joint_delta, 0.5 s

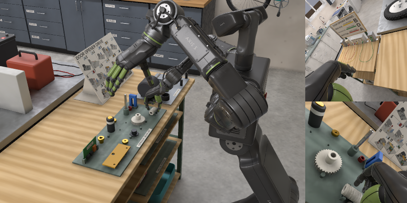R joints 84 52 -105 122 38 -67 85, 457 -179 43, -1 0 -100, 100 1 -1, 22, tips 15 21 124, 15 73 126, 6 44 74, -10 40 67, -21 39 60. L joints 28 130 19 104 111 -102 54, 272 417 507, 0 1 -100, -77 -64 0, 96, tips 15 12 123, 21 -106 124, 4 -106 125, -13 -107 122, -28 -104 102. Torso joints 448. Base. Camera -101 1146 939, 33 -79 -51, -92 -38 -1

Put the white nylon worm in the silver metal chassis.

R493499498496491504503487t500512500i501487499m500500499r499500499l500500500 B500500500
